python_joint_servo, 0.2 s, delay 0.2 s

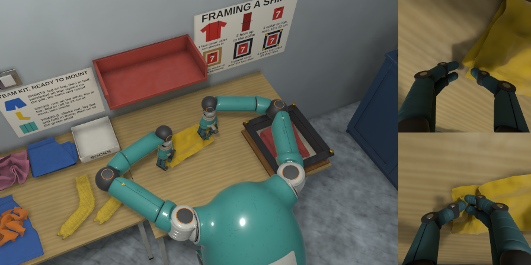R joints 122 53 -74 93 97 -92 -27, 543 -78 45, -1 1 -100, -10 99 1, 0, tips 0 -5 142, 12 8 144, -12 8 144. L joints 122 71 -79 114 -81 86 14, 481 160 33, 0 0 -100, 54 -84 0, 22, tips 0 20 144, 12 -19 146, -12 -20 146. Torso joints 288. Base. Camera -378 395 1491, 53 -25 -81, -41 -91 1
right.servo_j([2.124, 0.919, -1.291, 1.630, 1.687, -1.606, -0.480])
right.gripper.move(0.000)
right.move_thumb(0.000, -0.005, 0.142)
right.move_index(0.012, 0.008, 0.144)
right.move_middle(-0.012, 0.008, 0.144)
left.servo_j([2.123, 1.235, -1.382, 1.997, -1.415, 1.503, 0.236])
left.gripper.move(0.022)
left.move_thumb(0.000, 0.020, 0.144)
left.move_index(0.012, -0.019, 0.146)
left.move_middle(-0.012, -0.020, 0.146)
torso.move(0.288)
base.move(0.000, 0.000, 0.000)

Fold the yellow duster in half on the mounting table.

right.servo_j([2.127, 0.923, -1.316, 1.647, 1.690, -1.582, -0.501])
right.move_thumb(0.000, 0.010, 0.132)
right.move_index(0.012, -0.005, 0.138)
right.move_middle(-0.012, -0.004, 0.139)
left.servo_j([2.140, 1.227, -1.404, 2.020, -1.410, 1.493, 0.521])
left.gripper.move(0.018)
left.move_thumb(0.000, 0.019, 0.146)
left.move_index(0.012, -0.018, 0.147)
left.move_middle(-0.012, -0.017, 0.146)
